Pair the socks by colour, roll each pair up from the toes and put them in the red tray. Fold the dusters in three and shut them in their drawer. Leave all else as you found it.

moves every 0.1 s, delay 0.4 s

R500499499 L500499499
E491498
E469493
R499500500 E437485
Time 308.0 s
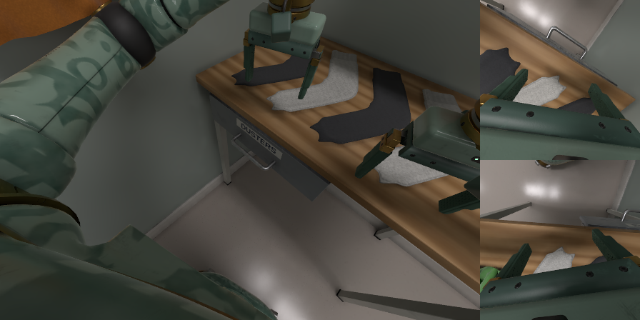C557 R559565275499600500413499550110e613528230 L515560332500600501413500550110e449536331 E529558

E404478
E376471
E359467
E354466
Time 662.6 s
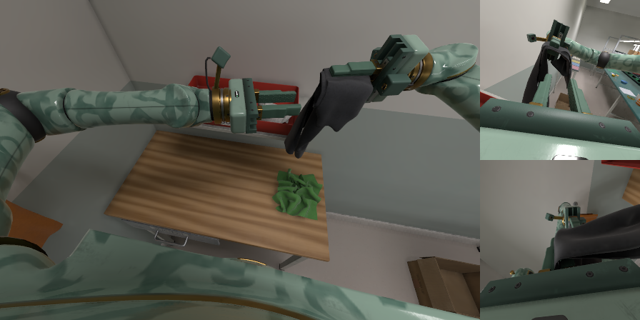C554 R540544328400500496499597523005e615556263 L524555322600500505505500400031e398552309 E511554

R498502498518500501500
R499502498518499501500
R499502499518499501500
R498501499517500501500
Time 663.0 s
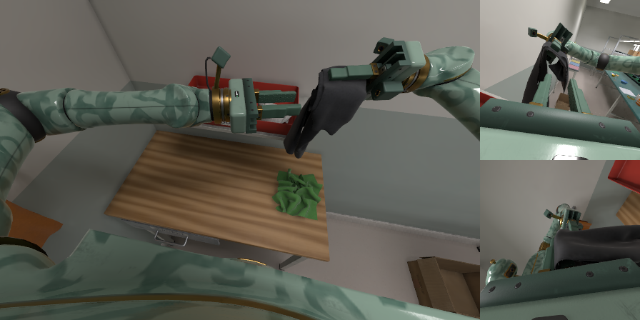C554 R539545328400500496498588548005e614558263 L524555322600500505505500400031e398552309 E511554

R498501499514500501500
R499501498511500501500
R499501499507500501500
R500500499504500501500
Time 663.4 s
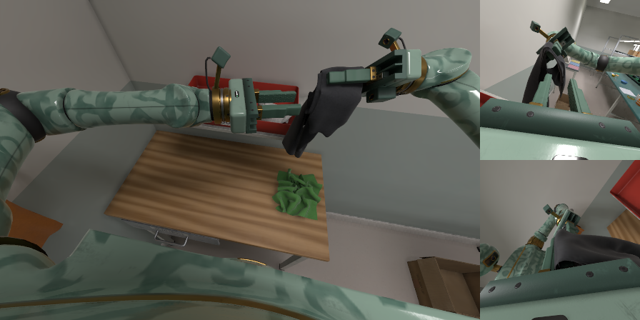C554 R539546328400500495497572569005e613560263 L524555322600500505505500400031e398552309 E511554

hold
hold
hold
hold
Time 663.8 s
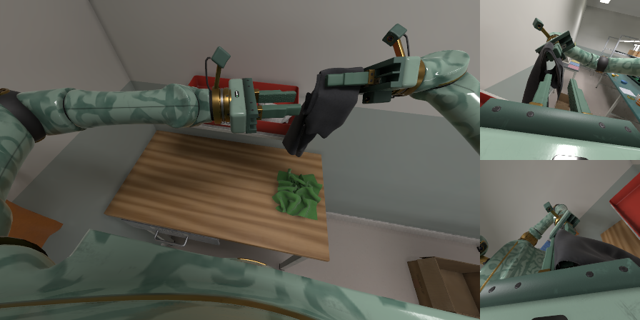C554 R538546328400500496497564577005e613562263 L524555322600500505505500400031e398552309 E511554

hold
hold
hold
hold
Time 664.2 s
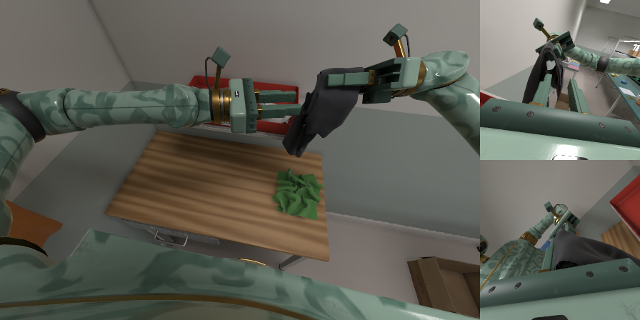C554 R538546328400500495496564577005e613562263 L524555322600500505505500400031e398552309 E511554

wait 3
R498501501
R495503502
R493505502
R492505503
R491503502
R490501501
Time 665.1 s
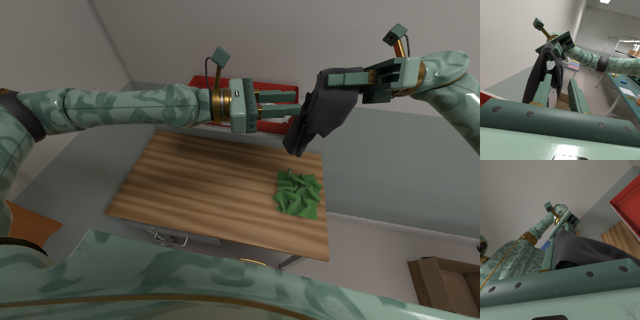C554 R538547328400500495496564577005e612562263 L524555322600500505505500400031e398552309 E511554

R489500500
R489500499
R491500499
R493500498
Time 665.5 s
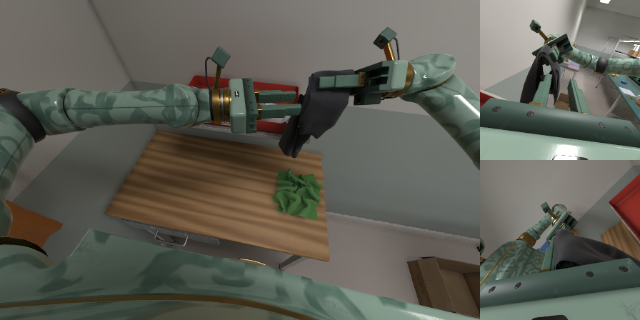C554 R534548329400500495496564577005e610563265 L524555322600500505505500400031e398552309 E511554

hold
hold
hold
hold
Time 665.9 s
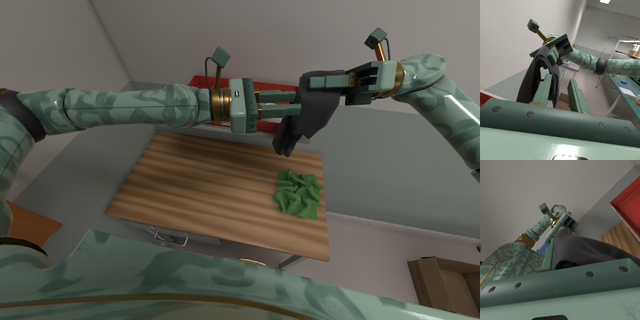C554 R530548329400500495496564577005e609564266 L524555322600500505505500400031e398552309 E511554

hold
hold
hold
hold
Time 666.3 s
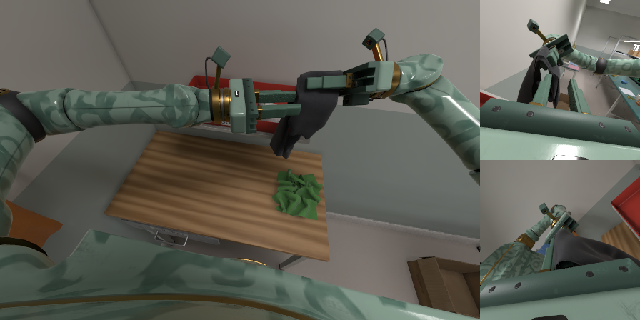C554 R530549329400500495496564577005e609564266 L524555322600500505505500400031e398552309 E511554

hold
hold
hold
hold
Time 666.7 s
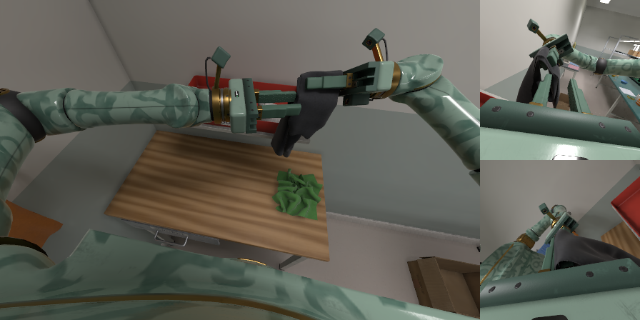C554 R530549329400500495496564577005e609564266 L524555322600500505505500400031e398552309 E511554

hold
hold
hold
hold
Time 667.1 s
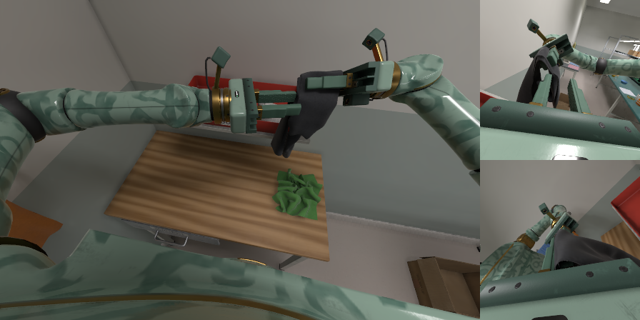C554 R530549329400500495496564577005e609564266 L524555322600500505505500400031e398552309 E511554

hold
hold
hold
hold
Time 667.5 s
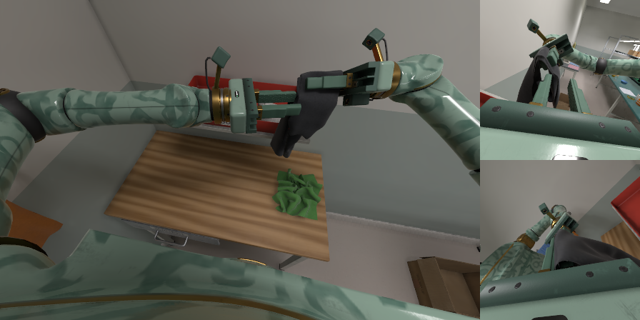C554 R530549329400500495496564577005e609564266 L524555322600500505505500400031e398552309 E511554

R498499500
R497498500
R497497500
R497496500
R497495501
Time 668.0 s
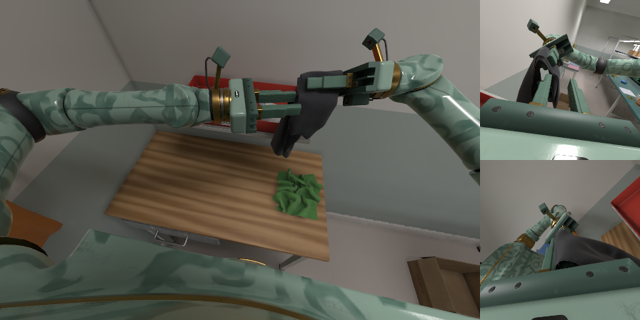C554 R530548329400500495496564577005e609564266 L524555322600500505505500400031e398552309 E511554

R497494502
R498493502
R498493502
R497494501
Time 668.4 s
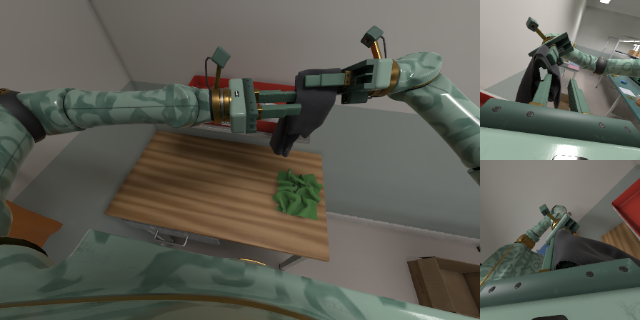C554 R528547329400500495496564577005e608563267 L524555322600500505505500400031e398552309 E511554

R496494500
R495494500
R494495500
R494496500
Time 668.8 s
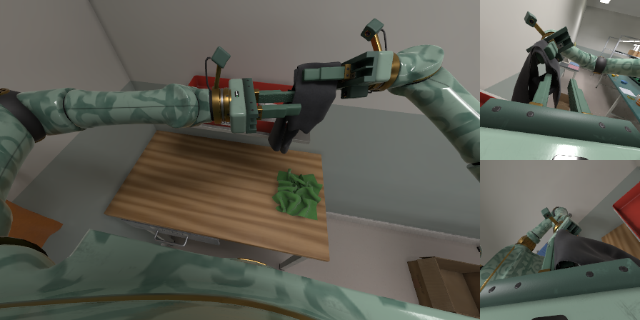C554 R527545331400500495496564577005e608562268 L524555322600500505505500400031e398552309 E511554

R494496500
R494497499
R494498499
R495498499
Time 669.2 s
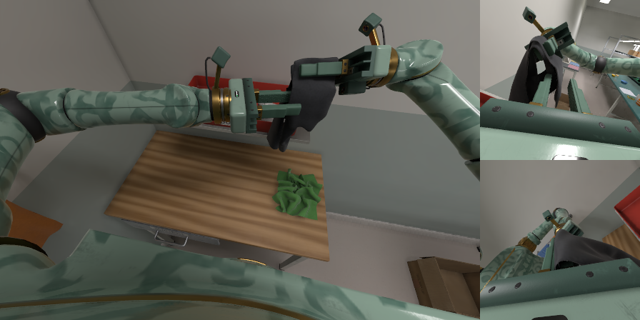C554 R525543331400500495496564577005e607562270 L524555322600500505505500400031e398552309 E511554

R497498499
R498499499
hold
hold
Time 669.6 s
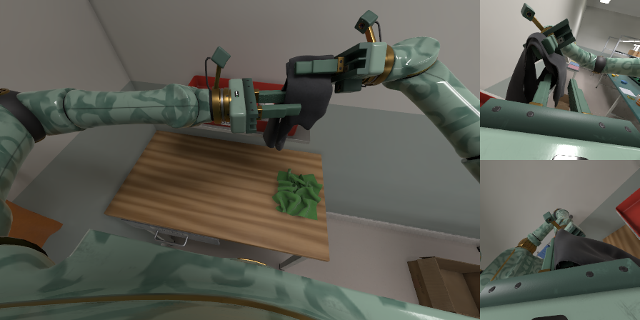C554 R523542331400500495496564577005e606562270 L524555322600500505505500400031e398552309 E511554

hold
hold
hold
hold
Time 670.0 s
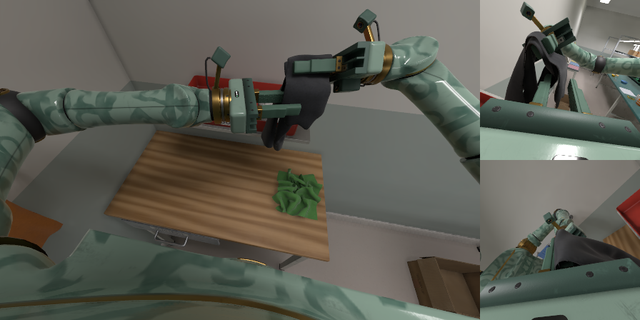C554 R522542331400500495496564577005e606562271 L524555322600500505505500400031e398552309 E511554

hold
hold
hold
hold
hold
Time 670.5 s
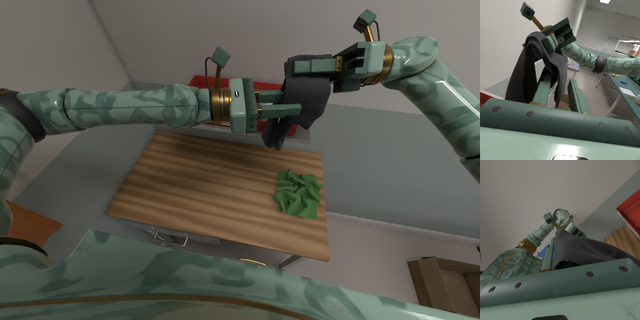C554 R522542331400500495496564577005e606562271 L524555322600500505505500400031e398552309 E511554

R500499499
R500497499
R500496499
R499495499
R499494499
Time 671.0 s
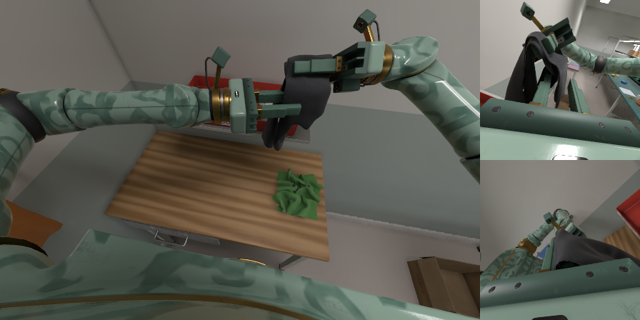C554 R522542331400500495496564577005e606562271 L524555322600500505505500400031e398552309 E511554

R499493499
R499493499
R500494499
R500494499
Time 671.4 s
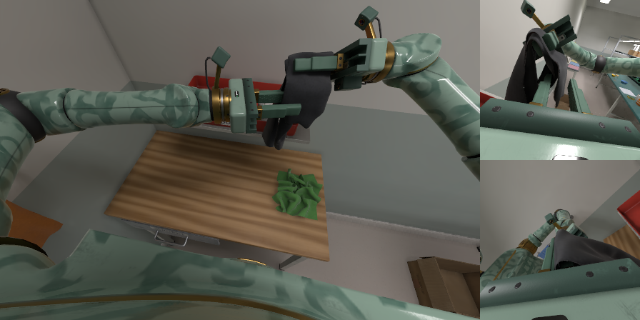C554 R522540330400500495496564577005e606561271 L524555322600500505505500400031e398552309 E511554

R500494499
R499495499
R499496500
hold
